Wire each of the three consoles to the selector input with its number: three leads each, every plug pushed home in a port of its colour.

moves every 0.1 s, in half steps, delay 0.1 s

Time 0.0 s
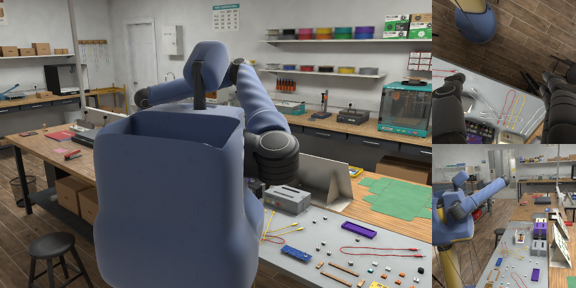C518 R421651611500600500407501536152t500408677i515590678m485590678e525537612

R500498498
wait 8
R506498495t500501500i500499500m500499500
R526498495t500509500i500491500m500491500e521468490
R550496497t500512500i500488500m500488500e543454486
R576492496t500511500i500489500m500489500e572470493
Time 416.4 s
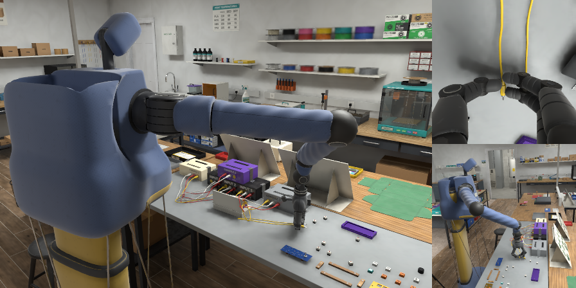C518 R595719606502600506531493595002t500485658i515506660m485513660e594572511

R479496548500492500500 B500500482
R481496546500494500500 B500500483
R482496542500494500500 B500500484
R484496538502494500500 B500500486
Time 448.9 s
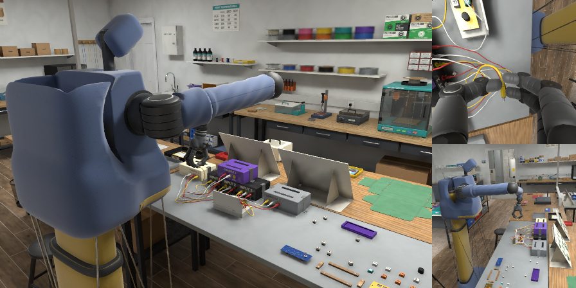C518 R473669679482598491417481448002t500485658i515506660m485514661e559553612

R564494502498562504500e559524430
R564498502498562504500e555522430
R565502504499562506500e553528428
R563510506501562506500
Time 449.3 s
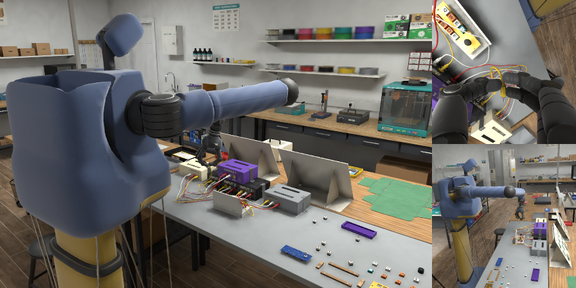C518 R488669680476597500403476493002t500485658i515506660m485514661e571558597

R561518506502562504500
R555528509502562504500
R545540512503562506500
R531552513502560504500e518552460
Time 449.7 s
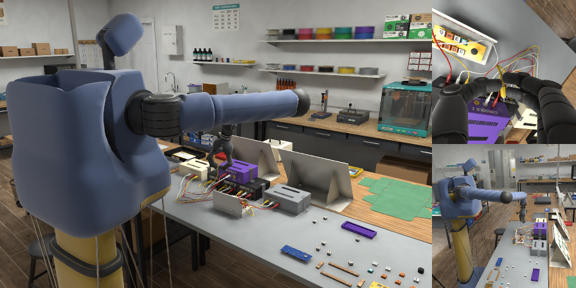C518 R501676683475596512412472538002t500485658i515506660m485514661e579568584

R518558514504556504500e511560469
R508560517504548502500e504574478
R502562518504538500500
R504554524504526500500
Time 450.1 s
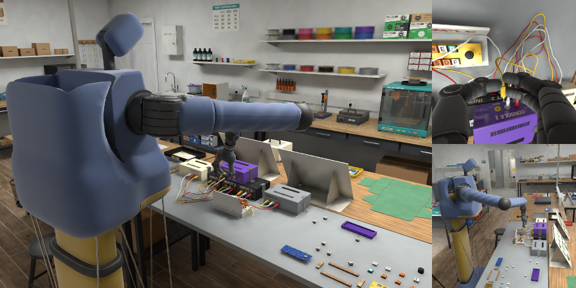C518 R504689687480595522432470567002t500485658i515506660m485514661e579582580

R509542525504516500500
R512530523
R514520521
R512512515
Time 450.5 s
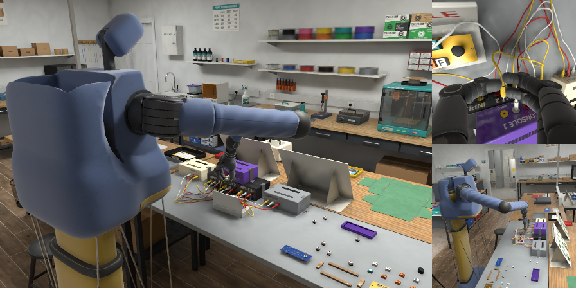C518 R508697692481595525437469571002t500485658i515506660m485514661e578587581

R507506509t500502499
R502502504
hold
hold
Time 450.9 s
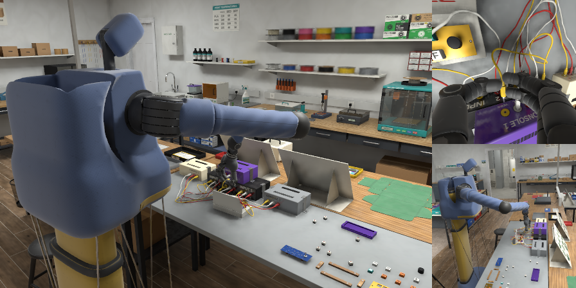C518 R509698694481595525437469571002t500485659i515506660m485514661e577588582

hold
R503498508
R510498515
R512498517
R512496515e497494508
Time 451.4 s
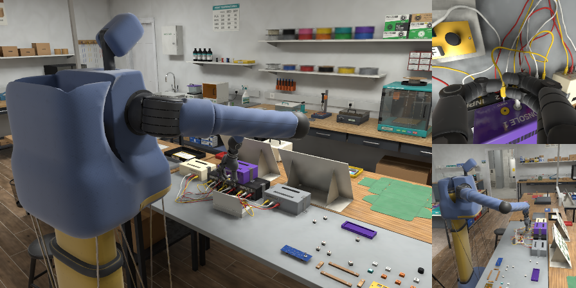C518 R511698696481595525437469571002t500485659i515506660m485514661e577588583

R512496515
R512496515
R507498511
R505498510
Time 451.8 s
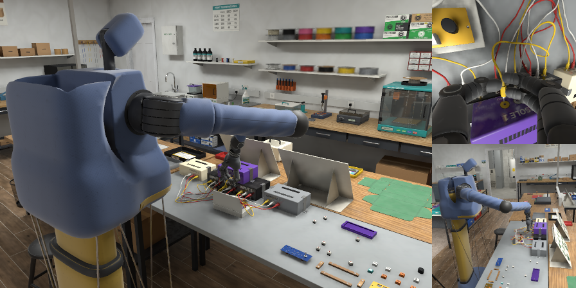C518 R514698699481595525437469571002t500485659i515506660m485514661e576587584

R503498506
R502496504
R500496502
hold
